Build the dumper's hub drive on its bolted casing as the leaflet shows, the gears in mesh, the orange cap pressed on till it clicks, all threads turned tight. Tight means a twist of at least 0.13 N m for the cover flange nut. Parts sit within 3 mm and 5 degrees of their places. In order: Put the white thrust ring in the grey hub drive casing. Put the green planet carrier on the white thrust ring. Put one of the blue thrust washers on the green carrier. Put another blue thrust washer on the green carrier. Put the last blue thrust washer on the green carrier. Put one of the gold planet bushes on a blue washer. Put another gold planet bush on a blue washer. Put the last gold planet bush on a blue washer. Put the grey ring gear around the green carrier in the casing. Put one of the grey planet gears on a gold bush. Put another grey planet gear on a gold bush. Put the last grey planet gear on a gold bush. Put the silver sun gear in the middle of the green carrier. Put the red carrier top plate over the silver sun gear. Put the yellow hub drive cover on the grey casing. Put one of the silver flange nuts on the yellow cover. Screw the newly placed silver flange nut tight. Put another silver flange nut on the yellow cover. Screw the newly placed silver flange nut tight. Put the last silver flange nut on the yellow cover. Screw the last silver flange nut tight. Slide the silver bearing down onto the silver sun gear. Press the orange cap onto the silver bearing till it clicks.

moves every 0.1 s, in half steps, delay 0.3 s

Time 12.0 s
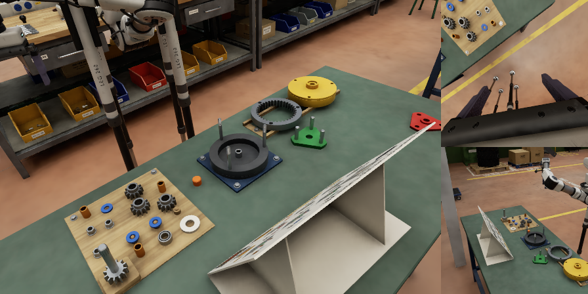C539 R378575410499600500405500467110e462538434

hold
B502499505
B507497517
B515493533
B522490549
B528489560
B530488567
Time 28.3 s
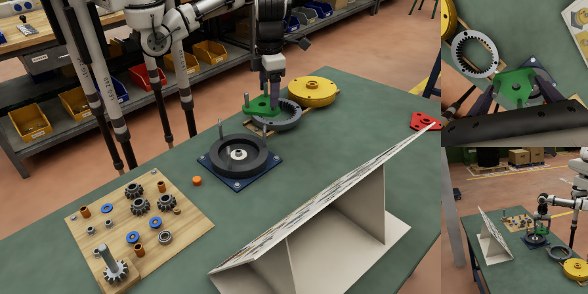C539 R525603429500600500517500402085e524553520

R466554464
R478586478
R487596487
R493584496
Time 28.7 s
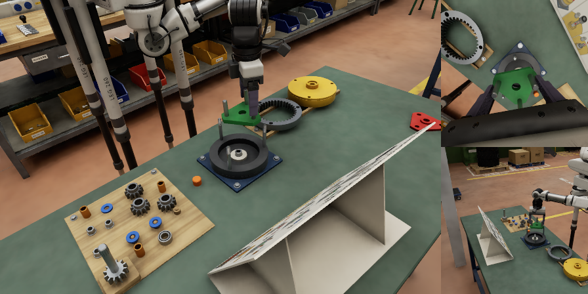C539 R512604418500600500518500402085e526549508

R498562499
R497530501
hold
R500494500
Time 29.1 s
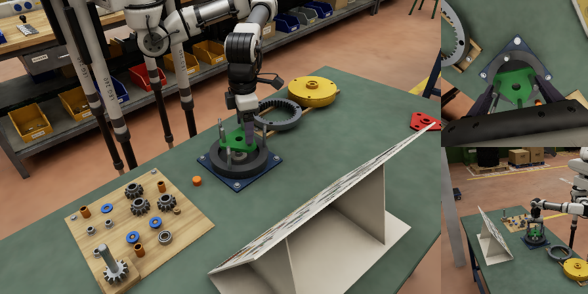C539 R510623416500600500518500402085e529557503

hold
hold
hold
hold
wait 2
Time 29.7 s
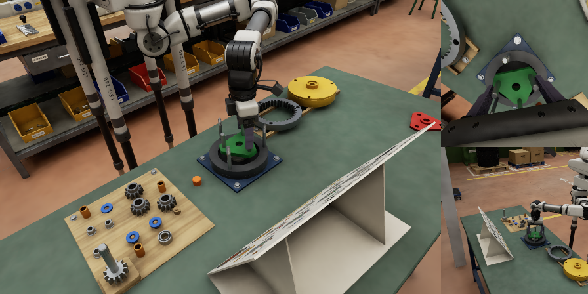C539 R510626416500600500518500402085e530559503

R497504501498500506500
R496512501498498512500
R497516501499498510500
R499516502
R499520502
R497522501
R500516500
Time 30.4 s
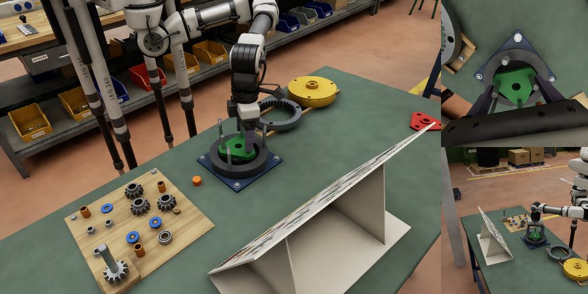C539 R510628416495600499519500402085e530562504

hold
hold
R500496500
hold
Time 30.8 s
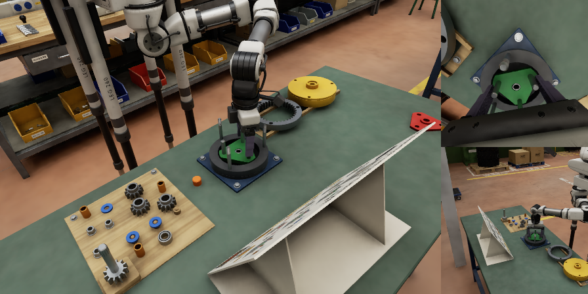C539 R510632416495600499519500402085e531564504

hold
hold
R500500500500500500510
R500500500500500500508
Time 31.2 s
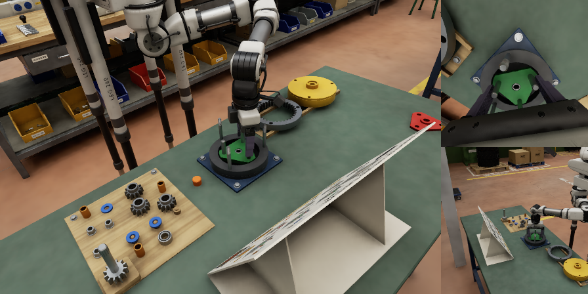C539 R510632416495600499519500402085e531564504

hold
hold
hold
hold
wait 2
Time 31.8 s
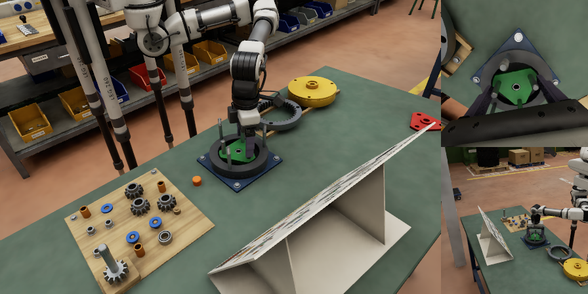C539 R510632416495600499519500402093e531564504

R500478500
R497456501
R498440499
R496434494501502498460
R476438476501508498460
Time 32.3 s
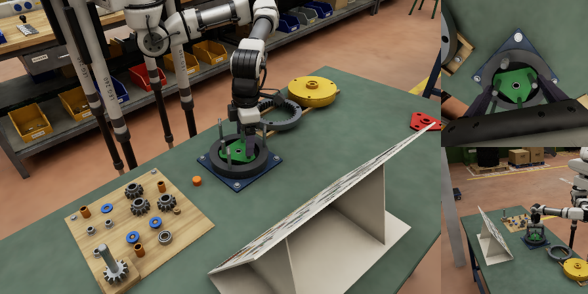C539 R510630416495600499518500402093e531564504

R454450454501512498460
R435472435501514498500
R425490425499514497500
R420506422498512499462
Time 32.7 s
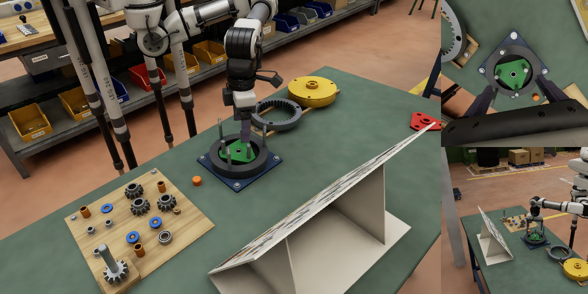C539 R505616411496600500514500401093e530556498

R420514422500510500500
R420518424500512500500
R420516424499514497500
R420518424499512497500
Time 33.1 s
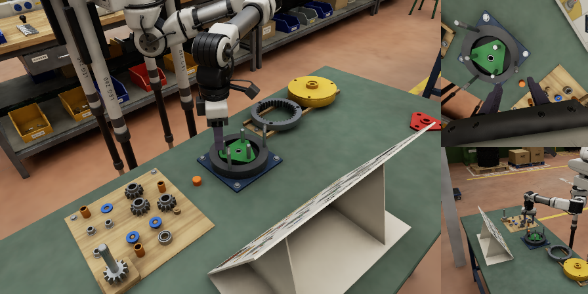C539 R491615397497600500506500400053e529554482

R420518422498512499500
R422524422498512499500
R423528425498510499500
R427536428499512497500
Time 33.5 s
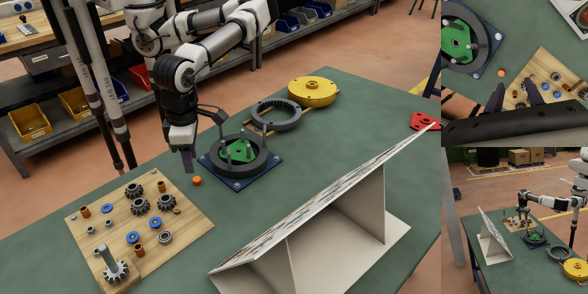C539 R472619379498600500496500400042e522556453

R433544434499512497500
R450550454501512498500
R473546474498508499500
R489528488498506499500
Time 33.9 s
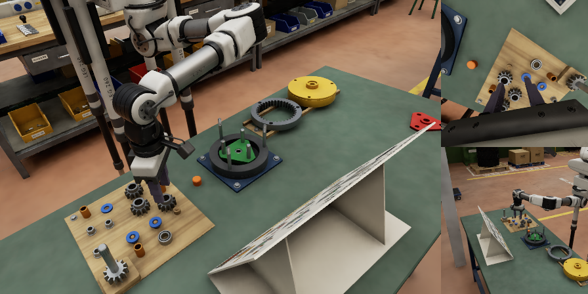C539 R459625365499600500488500401042e514559438

hold
R500500500500500500500
hold
hold
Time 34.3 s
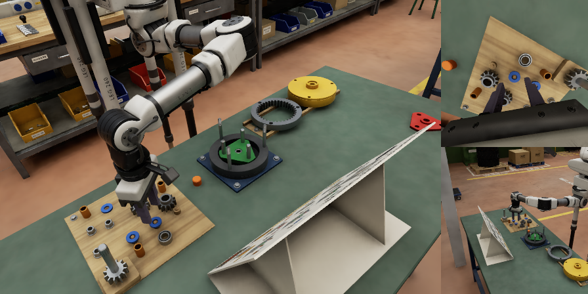C539 R453633360500600500482500402042e508564429

hold
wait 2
R502522501
R502544501
R502550501
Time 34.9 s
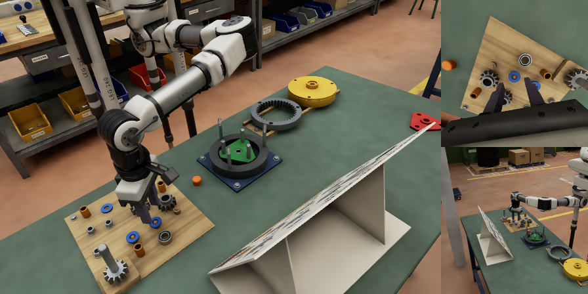C539 R453633360500600500483500401042e508564429

R500538500
R500520500
hold
hold
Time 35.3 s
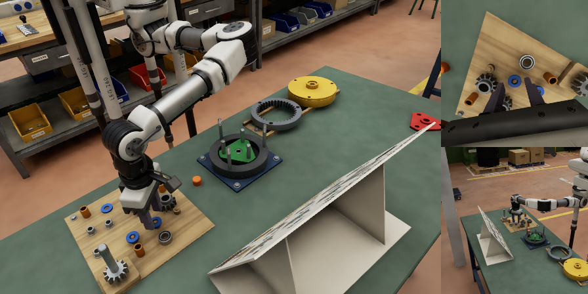C539 R454640360500600500483500401042e508567429

R500500500499500502475
hold
hold
hold
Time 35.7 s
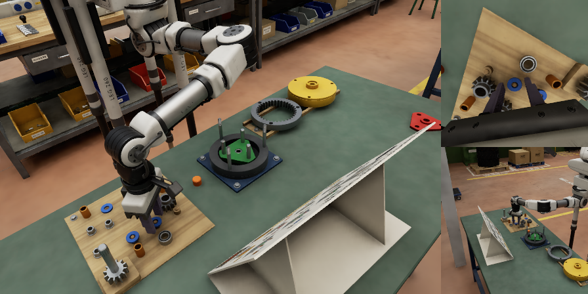C539 R454643360500600500483500401042e508568429

hold
hold
hold
hold
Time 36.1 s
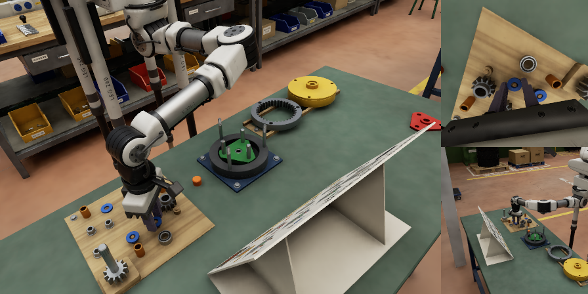C539 R454643360499600500483500401029e509569429

R500476500
R504450501
R519426512
R537418529
R557428546
R570442556
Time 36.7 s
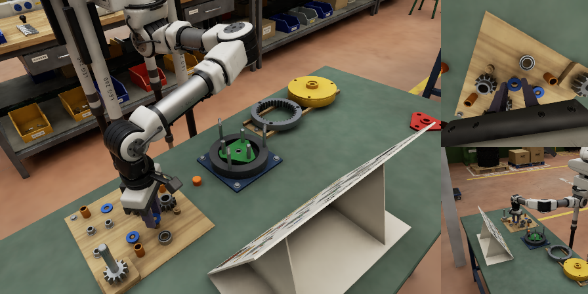C539 R454636360499600500483500401029e510564431

R578456563
R582466564
R585474568
R585478568
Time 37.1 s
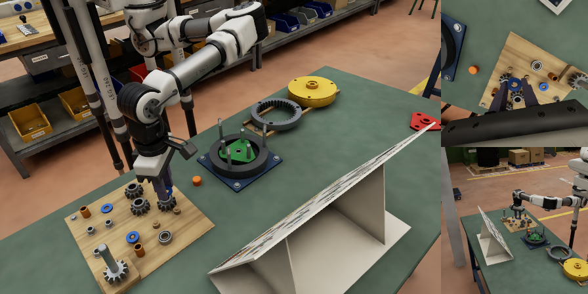C539 R466622370499600499483499401029e519556447

R585480568
R585482568
R587484570
R587492570503502499500
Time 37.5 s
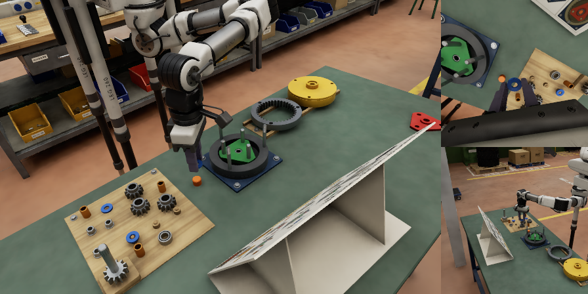C539 R482617383500600499483499401029e525555462

R583508567
R575524560
R554540543
R529544522
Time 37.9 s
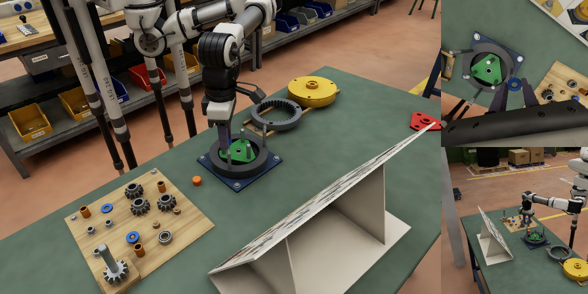C539 R500614397500600500482500402029e529554482

R510532507
hold
hold
hold
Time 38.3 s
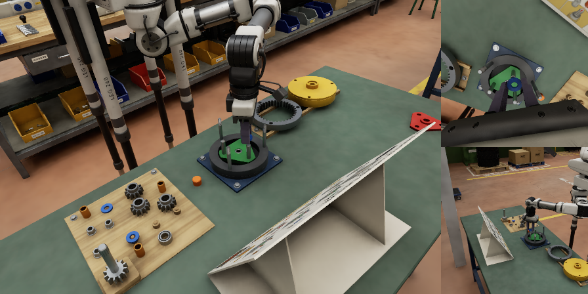C539 R511622407500600500482500402029e531559494

hold
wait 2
R502510501
R502520501499500502500
R500526500
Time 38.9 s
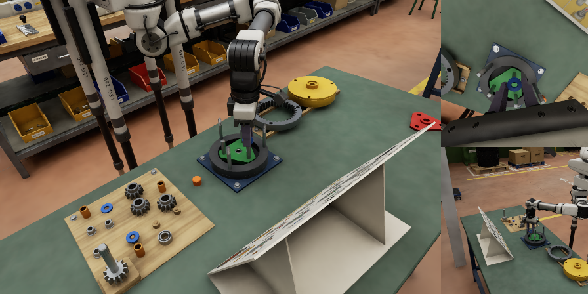C539 R511622407500600500482500402029e531559494

R500528500
R500536500
R500544500
R500544500
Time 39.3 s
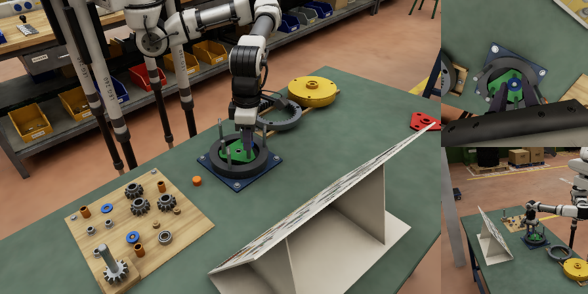C539 R512626407499600500482500402029e531561494

R500540500
R500524500
hold
hold
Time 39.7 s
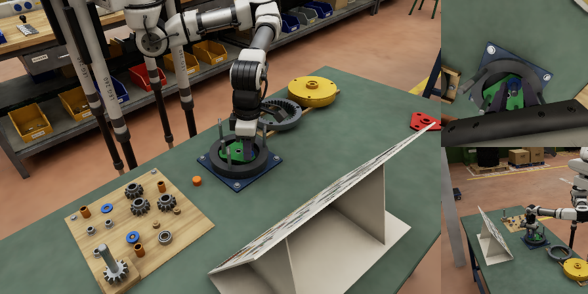C539 R512635407499600500482500402029e532565494

R500502500500500500510
R500502500500500500508
hold
hold
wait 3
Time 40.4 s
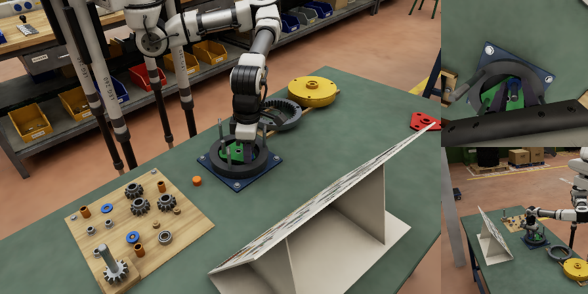C539 R512637407499600500482500402029e532567494

hold
R498476499
R498448499500500500505
R496418499
R487402494
R468406488
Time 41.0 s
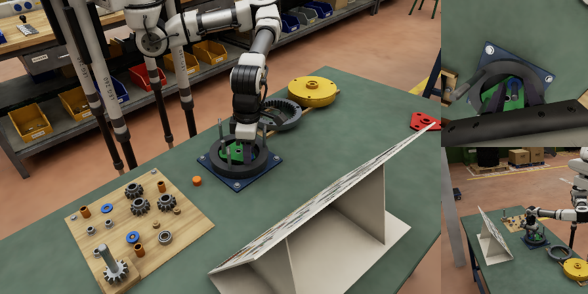C539 R512635407499600500482500402037e532566494

R448424479500498500500
R426464470
R407498462500498500500
R399518455
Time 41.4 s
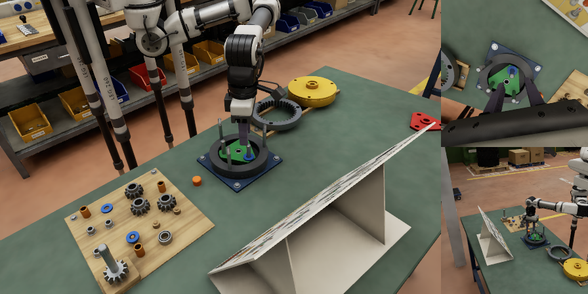C539 R508617406499600500482499402042e530557493

R401520449500498500500
R403522443
R406522440500498500500
R408522434
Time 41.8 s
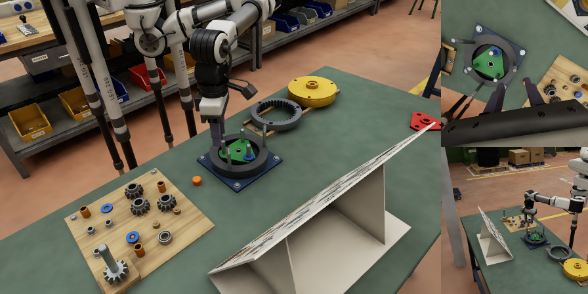C539 R491614398500600500483500401042e529553480

R412520427
R418522423498498499500
R423522420
R428522418
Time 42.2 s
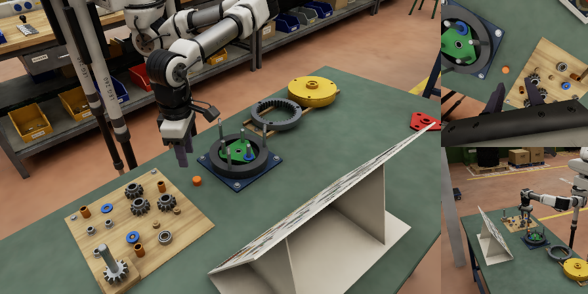C539 R471618385500600500485500401042e523553458

R431522413
R437526410500498500500
R444532415
R459542438
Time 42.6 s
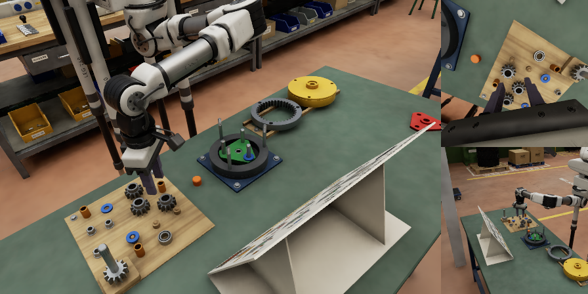C539 R455623369500600500486500401042e512556437

R478546465
R494530486
hold
hold
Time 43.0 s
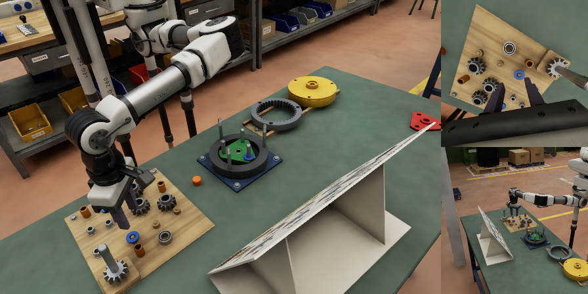C539 R443629352500600501487501401042e499561421

hold
hold
hold
hold
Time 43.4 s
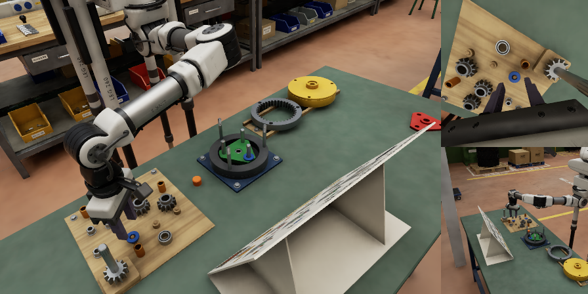C539 R442633350500600500487500401042e497564419

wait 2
R500522500
R500544500
R500550500
R500540500
R500520500
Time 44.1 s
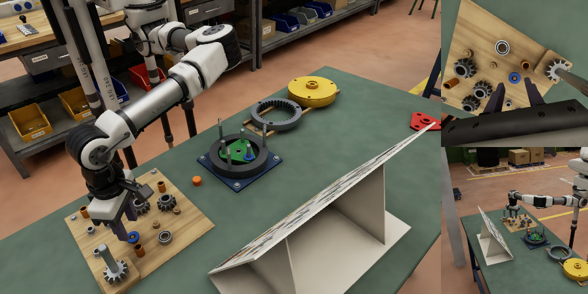C539 R442636350500600500487500401042e497564419

hold
R500500500
R500500500500500500476
hold
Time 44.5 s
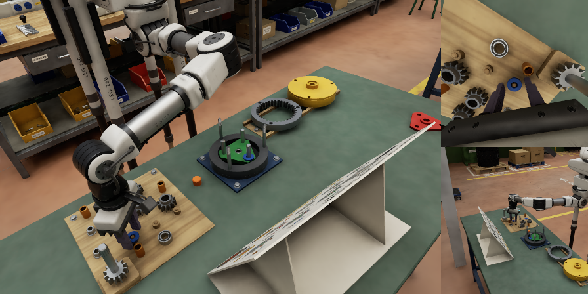C539 R442643350500600500487500401042e497568419

hold
hold
hold
hold
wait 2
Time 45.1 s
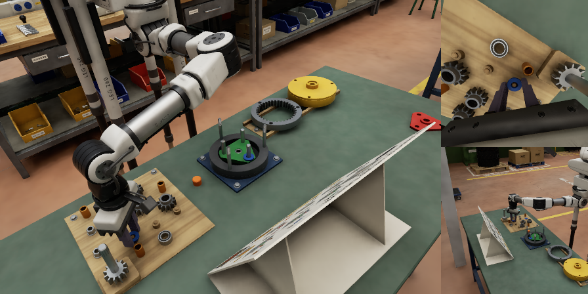C539 R442643350500600500487500401029e497568419

R500478500
R501454503
R511438512
R524438524
R544446546
R561458566
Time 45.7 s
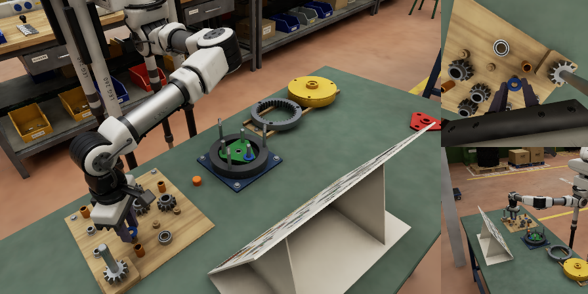C539 R442636350500600500487500401029e498566419

R572470578
R573478580
R573484580
R574486583
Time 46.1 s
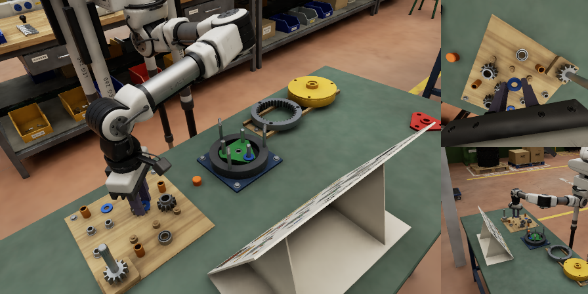C539 R452626361500600500486500401029e506559429

R574488583
R575488581
R575488581
R575486581
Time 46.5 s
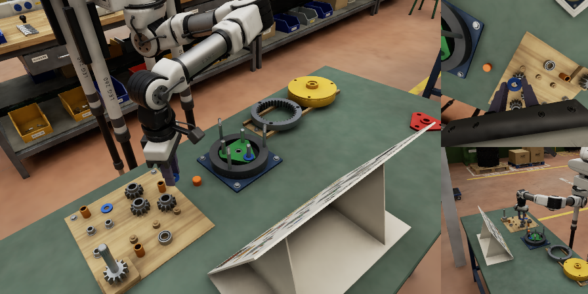C539 R467623379500600500486500401029e519555448

R574488583
R575488581
R573490580
R573492580
